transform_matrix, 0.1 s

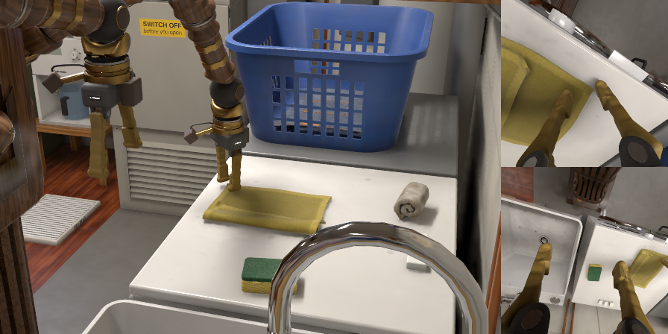R 364 19 269, 0 0 -100, 0 100 0, 100. L 397 458 27, 0 0 -100, -72 69 1, 37. Camera 821 -810 670, -26 87 -42, 96 28 -1
right matrix: -1.000 -0.001 -0.002 0.364 -0.001 1.000 -0.003 0.019 0.002 -0.003 -1.000 0.269; gripper: 0.100
left matrix: -0.695 -0.719 -0.005 0.397 -0.719 0.695 0.003 0.458 0.001 0.005 -1.000 0.027; gripper: 0.037

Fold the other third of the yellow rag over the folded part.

right matrix: -1.000 -0.001 -0.001 0.364 -0.001 1.000 -0.002 0.019 0.001 -0.002 -1.000 0.269
left matrix: -0.689 -0.725 -0.001 0.400 -0.725 0.689 0.005 0.455 -0.003 0.004 -1.000 0.051
